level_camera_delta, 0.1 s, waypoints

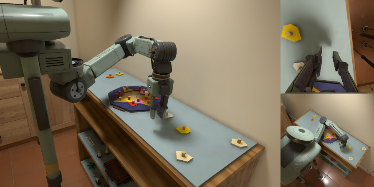R 84 371 642, -1 100 0, -93 -1 -37, 26. Base. Camera 457, 2 41 91, 100 -5 0

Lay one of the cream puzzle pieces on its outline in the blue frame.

R516501469500496499500 B500500500
